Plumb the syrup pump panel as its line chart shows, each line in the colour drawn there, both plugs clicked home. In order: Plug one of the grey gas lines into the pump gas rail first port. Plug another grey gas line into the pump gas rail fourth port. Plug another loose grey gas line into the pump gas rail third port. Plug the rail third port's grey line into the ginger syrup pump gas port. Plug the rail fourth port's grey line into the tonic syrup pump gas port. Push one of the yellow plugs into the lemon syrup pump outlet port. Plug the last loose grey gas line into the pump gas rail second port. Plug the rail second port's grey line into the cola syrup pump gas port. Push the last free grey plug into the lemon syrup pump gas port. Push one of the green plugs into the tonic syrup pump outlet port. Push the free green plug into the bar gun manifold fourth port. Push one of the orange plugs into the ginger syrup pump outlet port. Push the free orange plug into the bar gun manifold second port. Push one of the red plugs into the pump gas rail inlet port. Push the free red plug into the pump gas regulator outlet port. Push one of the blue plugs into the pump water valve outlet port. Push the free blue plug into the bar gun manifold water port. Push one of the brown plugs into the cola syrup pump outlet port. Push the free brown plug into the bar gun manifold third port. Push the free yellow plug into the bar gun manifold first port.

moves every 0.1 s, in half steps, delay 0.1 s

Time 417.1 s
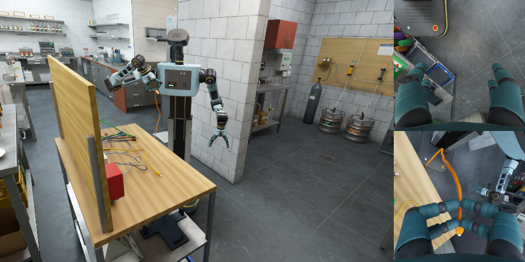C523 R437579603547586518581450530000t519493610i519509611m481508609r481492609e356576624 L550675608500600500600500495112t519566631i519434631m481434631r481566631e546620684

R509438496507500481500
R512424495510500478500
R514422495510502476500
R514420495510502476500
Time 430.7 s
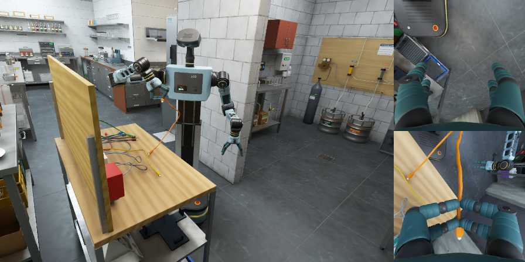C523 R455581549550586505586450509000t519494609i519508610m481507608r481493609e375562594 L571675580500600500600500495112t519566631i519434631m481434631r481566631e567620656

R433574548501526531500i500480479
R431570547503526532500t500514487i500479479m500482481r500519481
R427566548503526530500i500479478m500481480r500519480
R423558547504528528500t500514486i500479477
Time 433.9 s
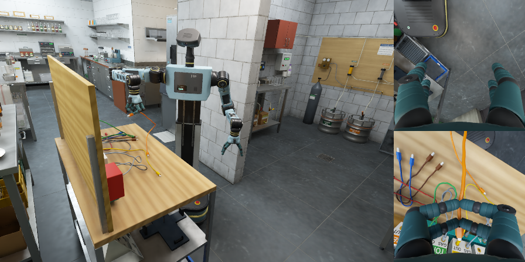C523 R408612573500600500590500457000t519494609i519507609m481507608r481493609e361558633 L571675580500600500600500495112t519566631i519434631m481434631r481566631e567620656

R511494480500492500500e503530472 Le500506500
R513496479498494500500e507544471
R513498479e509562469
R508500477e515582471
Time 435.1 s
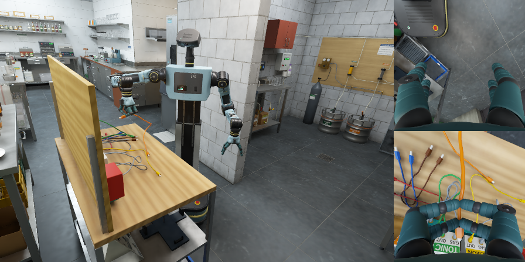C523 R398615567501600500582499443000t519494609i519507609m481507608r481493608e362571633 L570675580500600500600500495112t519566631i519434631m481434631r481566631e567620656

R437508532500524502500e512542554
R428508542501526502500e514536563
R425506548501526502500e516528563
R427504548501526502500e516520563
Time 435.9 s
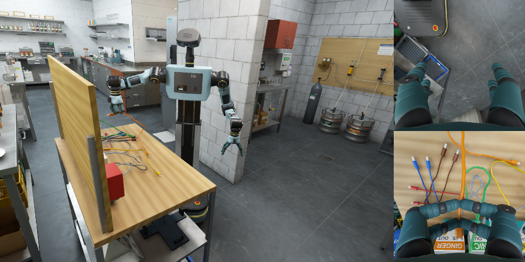C523 R376617580501600499565499424000t519494609i519507609m481507608r481493608e366581652 L570675580500600500600500495112t519566631i519434631m481434631r481566631e567620656

R482498516
hold
hold
hold
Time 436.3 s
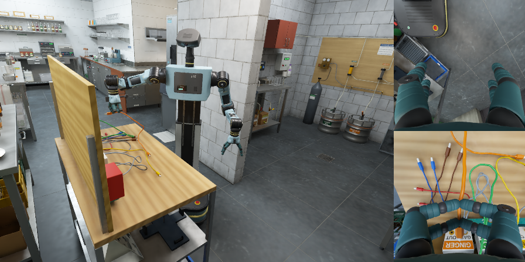C523 R373616582501600500562499421000t519494609i519507609m481507608r481493608e367581656 L570675580500600500600500495112t519566631i519434631m481434631r481566631e567620656

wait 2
Re505520495
Re511536490
Re516548485
hold
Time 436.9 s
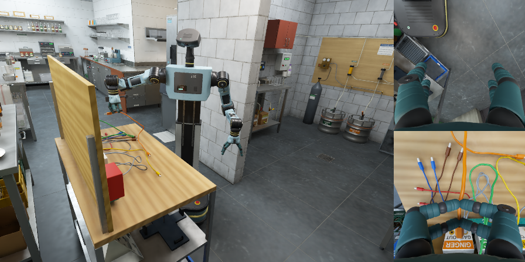C523 R373616582501600500562500421000t519494609i519507609m481507608r481493608e368583655 L570675580500600500600500495112t519566631i519434631m481434631r481566631e567620656

hold
hold
hold
hold
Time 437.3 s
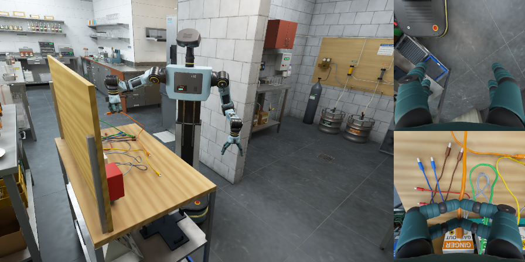C523 R373616582500600500562500421000t519494609i519507609m481507608r481493608e369587654 L570675580500600500600500495112t519566631i519434631m481434631r481566631e567620656

R485496501
R464496497500500502500e491478504
R428500493e484458506
R404510489e483456504
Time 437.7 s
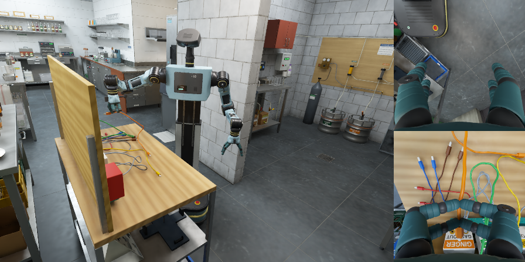C523 R370616582500600500562500421000t519494609i519507609m481507608r481493608e369587654 L571675580500600500600500495112t519566631i519434631m481434631r481566631e567620656

R404542487e489472502
R423576488e495488497
R449606490e500502498
R466620488e503512495
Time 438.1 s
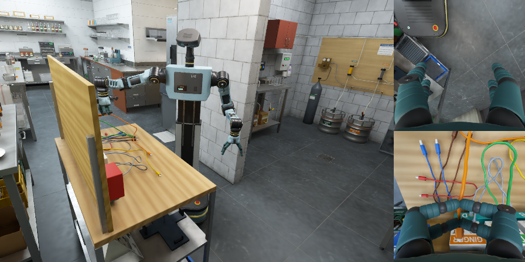C523 R356622580501600500562500421000t519494609i519507609m481507608r481493608e367581654 L570675580500600500600500495112t519566631i519434631m481434631r481566631e567620656

R471608483
R469588476
R465558473
R467536474
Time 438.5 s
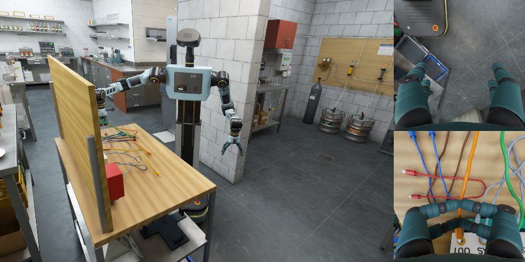C523 R350640577500600501562500421000t519494609i519507609m481507608r481493608e366581651 L570675580500600500600500495112t519566631i519434631m481434631r481566631e567620656

R474518481
R482508488
R491502494
hold
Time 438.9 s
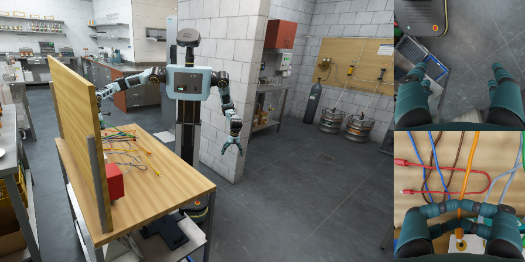C523 R345645573500600501562500421000t519494609i519507609m481507608r481493608e364579646 L570675580500600500600500495112t519566631i519434631m481434631r481566631e567620656

R500498500
hold
hold
R502498499
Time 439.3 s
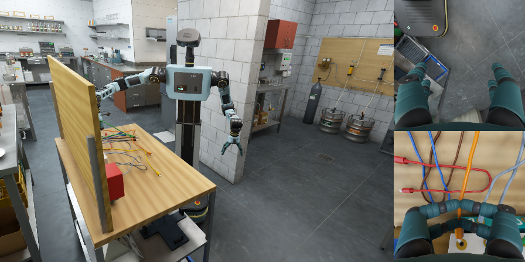C523 R344645572500600500562500421000t519494609i519507609m481507608r481493608e364579645 L570675580500600500600500495112t519566631i519434631m481434631r481566631e567620656

R501498494500498498500
R498498489503498497500
R495496488503498495500
R490496489
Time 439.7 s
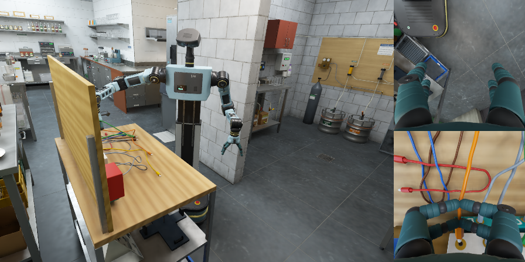C523 R344645572501600501562500422000t519494609i519507609m481507608r481493608e364578644 L570675580500600500600500495112t519566631i519434631m481434631r481566631e567620656

R490496491
R491500494
R491502494e494480484
R491502494e495482486
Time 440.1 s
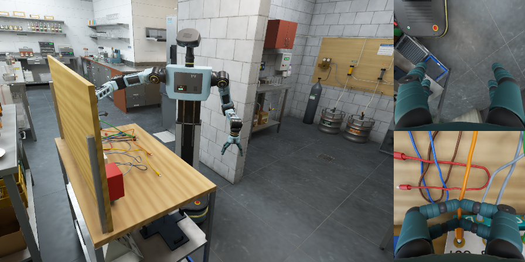C523 R342645570503600502562500422000t519494609i519507609m481507608r481493608e363575640 L570675580500600500600500495112t519566631i519434631m481434631r481566631e567620656

R491498494
R491492494
hold
R501500502
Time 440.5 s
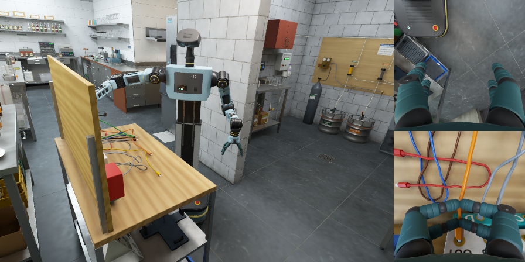C523 R341646569503600502562500422000t519494609i519507609m481507608r481493608e362573638 L571675580500600500600500495112t519566631i519434631m481434631r481566631e567620656

hold
hold
hold
R505498503
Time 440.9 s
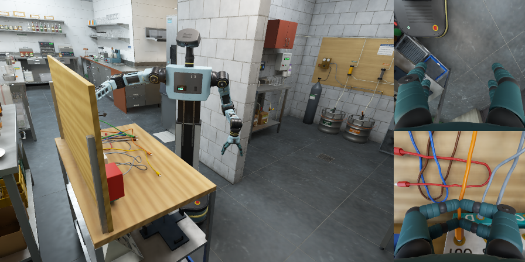C523 R340646568503600502562500422000t519494609i519507609m481507608r481493608e362573639 L570675579500600500600500495112t519566631i519434631m481434631r481566631e567620656

hold
hold
R503496503
R500492500
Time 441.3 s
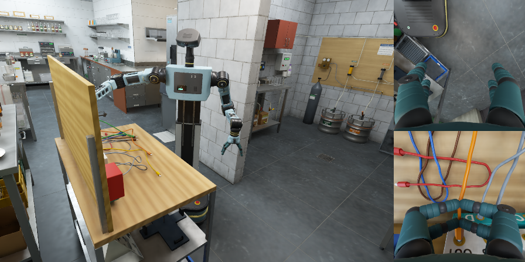C523 R341646569502600502562500422000t519494609i519507609m481507608r481493608e362573639 L570675580500600500600500495112t519566631i519434631m481434631r481566631e567620656

R498490500
R495492497502502500500
R491494494
R488496491
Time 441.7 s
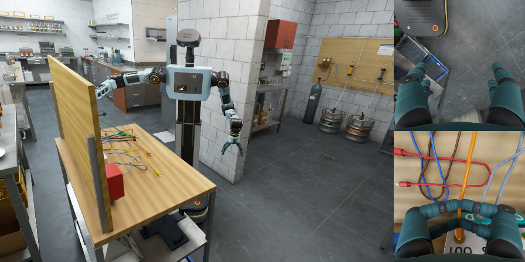C523 R340645568503600502562500422000t519494609i519507609m481507608r481493608e362572638 L571675580500600500600500495112t519566631i519434631m481434631r481566631e567620656

R486496488
R482496488
R480498487
R477498484
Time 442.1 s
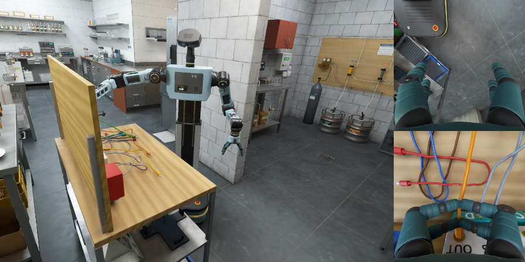C523 R339645568503600503562501421000t519494609i519507609m481507608r481493608e362572636 L571675580500600500600500495112t519566631i519434631m481434631r481566631e567620656

R479500485
R477496484498500501500
R496502499500500500500
Rm500480479
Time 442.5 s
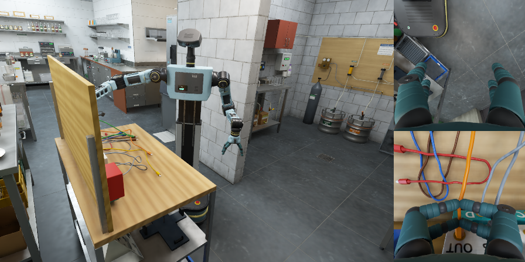C523 R339645567503600503562501421000t519494609i519507609m481507608r481493609e362574634 L571675580500600500600500495112t519566631i519434631m481434631r481566631e567620656

hold
hold
hold
R503502503e500504502
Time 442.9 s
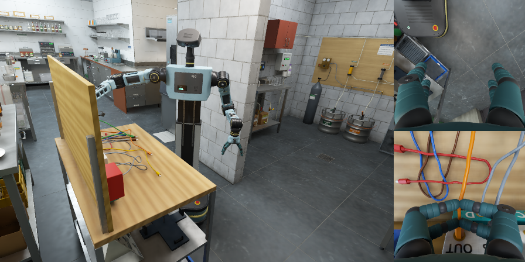C523 R339645567503600503562501421000t519494609i519507609m481507608r481493609e362572635 L571675580500600500600500495112t519566631i519434631m481434631r481566631e567620656

R509502506e500498510
R510502509
hold
Rm500481480
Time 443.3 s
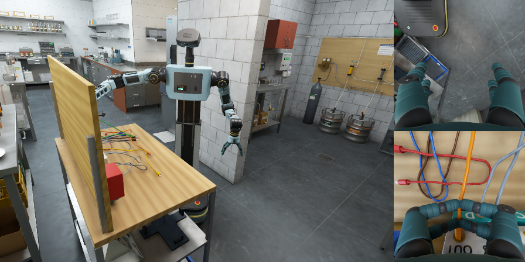C523 R339645567502600503562501421000t519494609i519507609m481506608r481493608e362572636 L570675580500600500600500495112t519566631i519434631m481434631r481566631e567620656

hold
R507498506
hold
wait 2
R509498504t500512488i500481480m500483483r500517482
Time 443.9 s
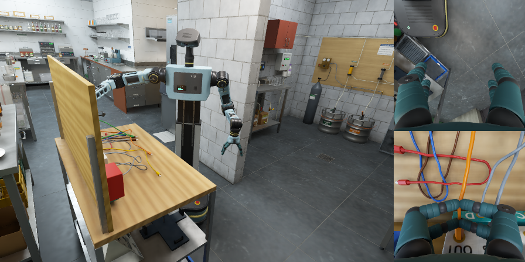C523 R339645567503600503562501421000t519494609i519507609m481506608r481493608e362572636 L570675579500600500600500495112t519566631i519434631m481434631r481566631e567620656

R512498503t500500496i500494492m500496494r500505493
R512498501t500486501i500512500m500513501r500487501
R512498503t500484502i500519502m500520503r500481503
Rt500481503i500520503m500521505r500479504
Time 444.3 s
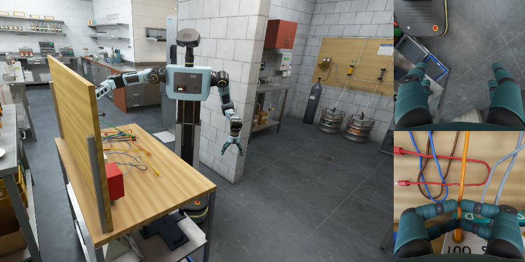C523 R340645567503600503562501421008t519487609i519511608m481511607r481488608e362572636 L570675580500600500600500495112t519566631i519434631m481434631r481566631e567620656

R503496503t500490501i500512501m500512502r500488502
R501496502i500505500
R501492502i500501500m500501500r500499500
R502480507
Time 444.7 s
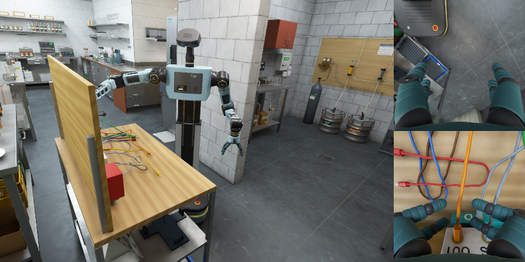C523 R341645567503600503562501421036t519474611i519526610m481526611r481474611e362572636 L570675580500600500600500495112t519566631i519434631m481434631r481566631e567620656

R511466513
R536460531
R560458551498500501500
R567464562497500503500
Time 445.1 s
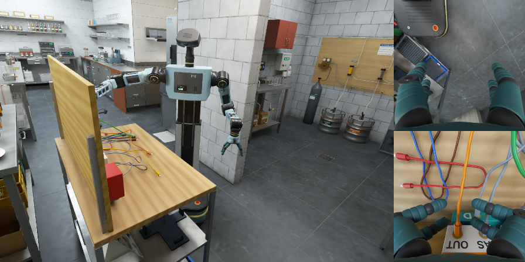C523 R344640570503600503562500422036t519474611i519526610m481526611r481474611e362572640 L570675580500600500600500495112t519566631i519434631m481434631r481566631e567620656

R562470560497500505500
R550480547
R540488532500502502500
R524494518
